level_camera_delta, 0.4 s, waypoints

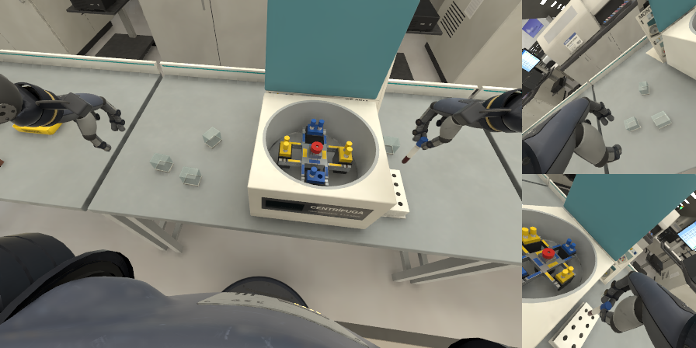R 371 390 332, 0 100 0, -10 0 99, 8, tips 15 34 124, 24 57 125, 7 57 125, -10 42 56, -22 42 51. L -342 386 341, 0 100 0, -6 0 -100, 44, tips 15 -17 124, 24 -76 126, 7 -76 125, -10 -40 66, -21 -39 59. Base. Camera 664, 0 85 53, 100 0 0

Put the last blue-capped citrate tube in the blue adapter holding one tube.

R425458464500509500492t500513496i499494498m499492497r500500500l501499500 L500500500500501500499t500500500i500500500m500501500r500500500l501500500 B500500500
